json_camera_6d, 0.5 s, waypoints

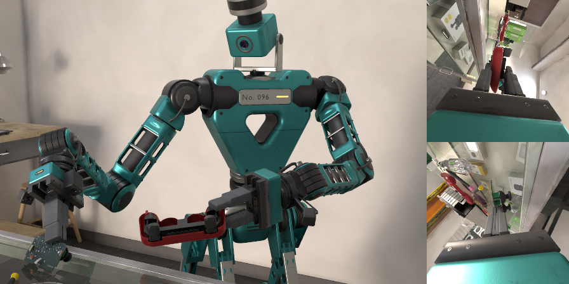R -266 158 764, 20 73 -65, 39 55 74, 1. L 10 128 796, -85 24 -47, -9 -94 -32, 30. Camera 331, 1 -99 -17
{"right": {"position": [-0.266, 0.158, 0.764], "rotation": [-0.897, 0.407, 0.175, 0.393, 0.551, 0.736], "gripper": 0.001}, "left": {"position": [0.010, 0.128, 0.796], "rotation": [0.516, 0.230, -0.825, -0.090, -0.943, -0.319], "gripper": 0.030}}

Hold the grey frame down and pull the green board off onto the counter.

{"right": {"position": [-0.266, 0.162, 0.765], "rotation": [-0.897, 0.406, 0.173, 0.392, 0.553, 0.735], "gripper": 0.000}, "left": {"position": [0.010, 0.127, 0.796], "rotation": [0.515, 0.231, -0.825, -0.087, -0.944, -0.318], "gripper": 0.000}}
